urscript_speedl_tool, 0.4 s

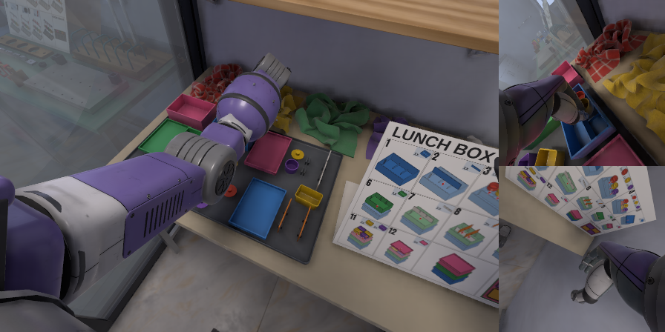R 327 285 -8, -9 55 -83, 68 64 36, 46, tips 15 16 124, 21 78 125, 4 78 125, -12 79 122. L -24 510 538, 3 100 -5, 83 -5 -56, 0, tips 15 -42 124, 16 -54 125, 7 -45 63, -10 -44 56. Base. Head 24 54. Camera 566, 0 81 59, 100 0 0

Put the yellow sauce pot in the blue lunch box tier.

speedl(in_tool([0.000, 0.000, 0.000, 0.00, 0.00, 0.00]), a=5) # right
rq_move(133) # right
set_thumb([0.000, 0.000, 0.000]) # right
set_index([0.000, 0.000, 0.000]) # right
set_middle([0.000, 0.000, 0.000]) # right
set_ring([0.000, 0.000, 0.000]) # right
speedl(in_tool([-0.001, -0.010, 0.022, -0.04, 0.00, 0.00]), a=5) # left
rq_move(255) # left
set_thumb([0.000, 0.000, 0.000]) # left
set_index([0.000, 0.000, 0.000]) # left
set_middle([0.000, 0.000, 0.000]) # left
set_ring([0.000, 0.000, 0.000]) # left
set_base([0.000, 0.000, 0.000])
set_head([0.00, 0.00])
